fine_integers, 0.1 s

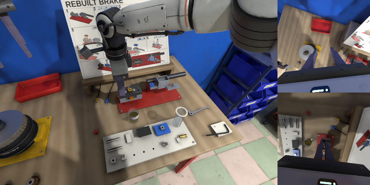R 503 69 96, 0 0 -100, 97 25 0, 9. L 455 341 286, 18 18 -97, 70 -71 0, 58. Base. Head 0 48. Camera 149 0 482, 67 0 -74, 0 -100 0
50335,6923,9631,19255,24810,5,866,45523,34109,28648,-27939,-11477,-3681,5764,0,0,0,4,8363

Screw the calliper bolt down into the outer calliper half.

50335,6924,9631,22521,21889,3,12,45513,34104,28648,-27941,-11478,-3676,5764,4,4,1,-13,8364
